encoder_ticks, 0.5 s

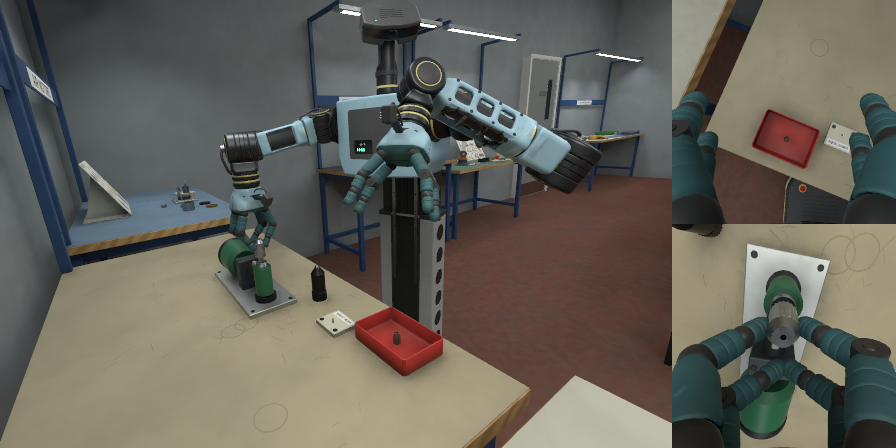R joints 76 30 -78 90 78 -94 65, 504 -104 154, 0 0 -100, 99 -11 0, 16, tips 19 -17 130, 19 16 131, -19 5 127, -19 -5 127. L joints 45 57 -29 126 -127 100 -41, 505 267 280, 55 4 -83, 7 -100 0, 112, tips 19 66 131, 19 -66 131, -19 -66 131, -19 66 131. Torso joints 724. Base. Camera 948 521 399, -74 -62 -27, -63 78 -6
2915,2389,1157,3070,2933,976,2783,16,19,-17,130,19,16,131,-19,5,127,-19,-5,127,2564,2691,1717,3484,606,3183,1579,112,19,66,131,19,-66,131,-19,-66,131,-19,66,131,724,0,0,2048

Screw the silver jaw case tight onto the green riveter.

2909,2395,1160,3091,2930,969,3041,2,19,8,118,19,-21,108,-19,-19,111,-19,18,111,2563,2691,1717,3485,605,3182,1580,112,19,66,131,19,-66,131,-19,-66,131,-19,66,131,725,0,0,2048
